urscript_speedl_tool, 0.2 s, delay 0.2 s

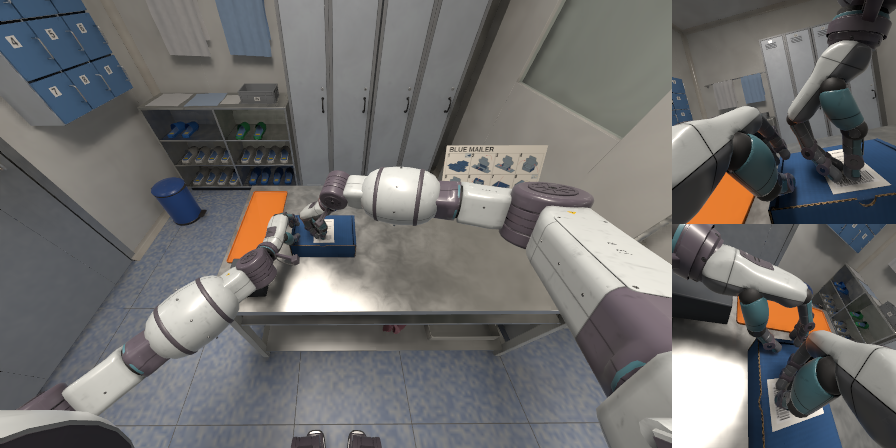R -60 635 525, 19 98 -3, -81 18 57, 2, tips 21 46 153, 29 67 154, 6 70 154. L -149 626 539, 30 76 58, 21 54 -82, 24, tips 21 -36 153, 30 -81 155, 5 -80 154. Base. Head 0 48. Camera 1533, 0 74 67, 100 0 0

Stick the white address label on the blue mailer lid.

speedl(in_tool([-0.064, 0.041, -0.003, 0.00, 0.00, 0.00]), a=5) # right
rq_move(246) # right
set_thumb([0.000, 0.000, 0.000]) # right
set_index([-0.002, 0.007, 0.003]) # right
set_middle([0.000, 0.000, 0.000]) # right
speedl(in_tool([0.000, 0.000, 0.000, 0.00, 0.00, 0.00]), a=5) # left
rq_move(185) # left
set_thumb([0.000, 0.000, 0.000]) # left
set_index([0.000, 0.000, 0.000]) # left
set_middle([0.000, 0.000, 0.000]) # left
set_base([0.000, 0.000, 0.00])
set_head([0.00, 0.00])
